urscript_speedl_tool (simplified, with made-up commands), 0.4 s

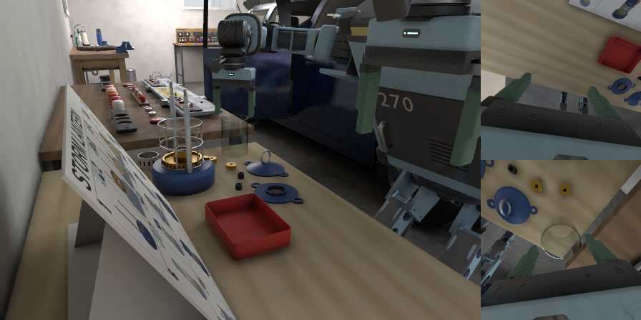R -18 222 950, 0 100 0, -94 0 34, 91. L 185 111 359, 0 100 0, -48 0 88, 110. Base. Camera 349, 0 36 93, 100 0 0

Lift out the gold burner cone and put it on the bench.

right: speedl(in_tool([0.037, 0.005, -0.222, 0.00, 0.01, 0.00]), a=5)
right: rq_move(59)
left: speedl(in_tool([0.000, 0.000, 0.000, 0.00, 0.00, 0.00]), a=5)
left: rq_move(0)
set_base([0.000, 0.000, 0.000])
